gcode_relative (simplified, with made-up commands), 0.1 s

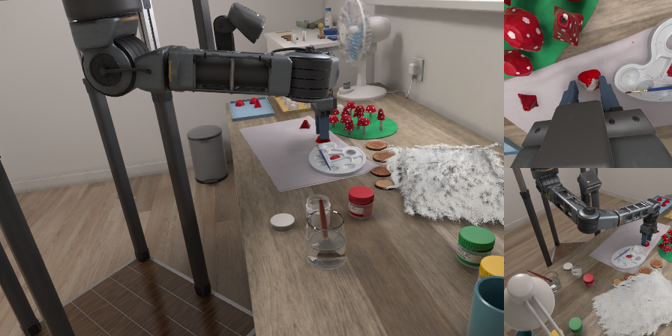R 472 560 28, 0 0 -100, 70 -72 0, 41. Camera 1074 -456 469, -61 67 -42, 77 63 -11

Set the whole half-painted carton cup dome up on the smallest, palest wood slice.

G91 G1 X1.0 Y-0.9 Z0.2 A0.0 B0.0 C0.0 S54.3
